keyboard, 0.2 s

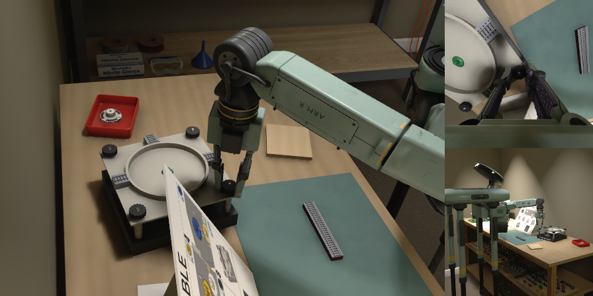R 57 598 649, 0 100 0, 98 0 -19, 24. Base. Camera 703, 5 63 78, 100 -7 0

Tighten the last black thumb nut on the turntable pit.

> a1 f1 w1 e21 x24
